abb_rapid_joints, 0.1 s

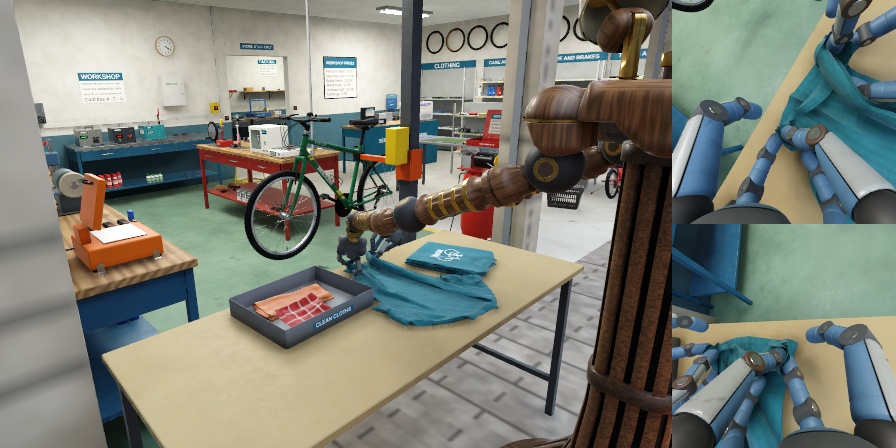R joints 15 59 -65 40 61 -46 154, 997 -115 49, 48 30 -82, -59 -58 -56, 0, tips 0 -10 181, 55 0 179, 1 8 183, -55 0 178. L joints 7 63 -73 32 68 -42 93, 1001 41 48, 48 -30 -83, -33 -93 14, 0, tips 0 7 178, 55 0 179, 4 -12 179, -51 0 178. Torso joints 424. Base. Camera -354 1295 789, 72 -63 -29, -66 -75 -3
T_ROB_R: MoveAbsJ [15.5,58.7,-65.4,39.5,60.8,-46.0,154.2], vmax, fine, tool0;
T_ROB_R: g_MoveTo 0.0;
T_ROB_R: Set_thumb [0.0,-9.8,181.4];
T_ROB_R: Set_index [55.0,0.0,179.3];
T_ROB_R: Set_middle [0.7,8.2,183.0];
T_ROB_R: Set_ring [-54.8,0.4,178.4];
T_ROB_L: MoveAbsJ [7.3,63.0,-73.1,31.9,68.0,-41.6,93.4], vmax, fine, tool0;
T_ROB_L: g_MoveTo 0.0;
T_ROB_L: Set_thumb [0.0,7.5,178.3];
T_ROB_L: Set_index [54.8,0.0,179.0];
T_ROB_L: Set_middle [3.6,-12.0,179.1];
T_ROB_L: Set_ring [-51.5,-0.3,178.0];
Set_torso [424.1];
Set_base [0.0,0.0,0.0];

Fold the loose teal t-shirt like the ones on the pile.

T_ROB_R: MoveAbsJ [15.6,58.9,-65.5,39.7,60.9,-46.3,153.3], vmax, fine, tool0;
T_ROB_R: Set_thumb [0.0,25.5,155.0];
T_ROB_R: Set_index [54.7,0.0,179.3];
T_ROB_R: Set_middle [0.3,-44.2,141.7];
T_ROB_R: Set_ring [-55.2,0.0,178.4];
T_ROB_L: MoveAbsJ [7.7,62.8,-73.2,32.4,68.0,-41.5,92.3], vmax, fine, tool0;
T_ROB_L: g_MoveTo 0.5;
T_ROB_L: Set_thumb [0.0,-21.0,156.6];
T_ROB_L: Set_index [55.3,0.0,179.5];
T_ROB_L: Set_middle [0.2,29.1,145.1];
T_ROB_L: Set_ring [-55.4,0.3,179.6];
